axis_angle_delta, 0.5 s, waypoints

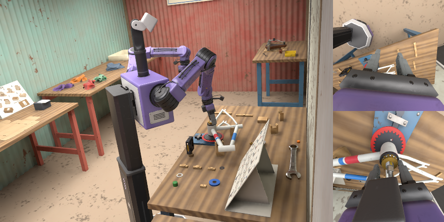R 449 -10 141, 15 -5 -99, 30 95 0, 53. L 474 352 317, 0 0 -100, 98 22 0, 46. Base. Camera -464 -1597 933, 34 87 -35, 91 -40 -13

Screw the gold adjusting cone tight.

right position: -0.3 0.3 0.0; rotation: -0.02 0.08 1.00 59.2
left position: 0.0 -0.1 0.0; rotation: -0.89 -0.42 0.16 0.1
base: 0.0 0.0 -0.1
